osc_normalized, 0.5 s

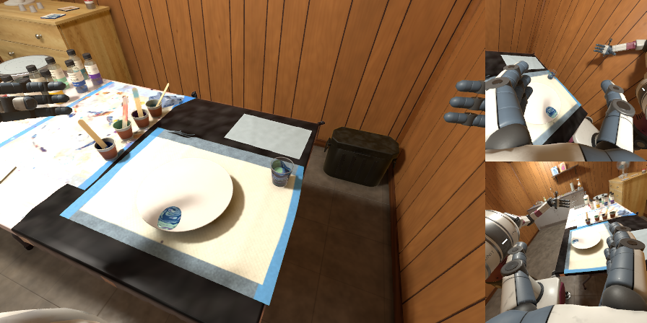R 533 -195 385, -4 100 -7, 97 2 -26, 126, tips 0 -75 145, 23 74 147, 0 74 147, -23 74 147. L 467 448 340, 55 -83 -8, -74 -53 41, 116, tips 0 68 145, 23 -66 147, 0 -66 147, -23 -66 147. Camera 206 24 548, 70 21 -68, 28 -96 0

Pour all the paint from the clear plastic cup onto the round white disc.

[0.000, 0.000, 0.000, 0.000, 0.000, 0.000, -1.00, 0.000, 0.000, 0.000, 0.000, 0.000, 0.000, 0.000, 0.000, 0.000, 0.000, 0.000, 0.000, 0.325, -0.476, -0.278, 0.297, -0.010, -0.142, -0.43, 0.000, -0.087, 0.017, 0.000, 0.063, 0.008, 0.000, 0.063, 0.008, 0.000, 0.063, 0.008]
